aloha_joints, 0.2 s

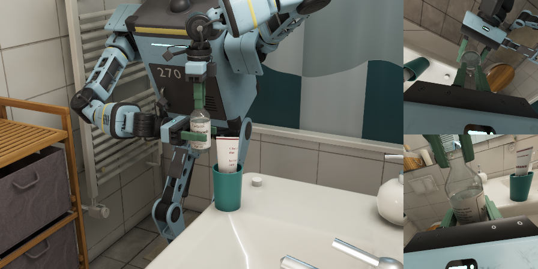R joints 79 4 -79 86 128 -15 105, 418 259 98, -3 100 0, 100 3 0, 54. L joints -13 135 47 120 119 -73 161, 419 237 186, 1 0 -100, -97 -23 -1, 21. Torso joints 415. Camera 1528 844 569, -82 -45 -35, -47 88 -2
[-0.225, 2.352, 0.819, 2.097, 2.073, -1.267, 2.802, 0.19, 1.378, 0.063, -1.375, 1.497, 2.232, -0.266, 1.835, 0.49, 0.415]

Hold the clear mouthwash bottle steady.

[-0.223, 2.352, 0.819, 2.096, 2.075, -1.269, 2.802, 0.00, 1.378, 0.064, -1.375, 1.498, 2.232, -0.266, 1.835, 0.40, 0.415]
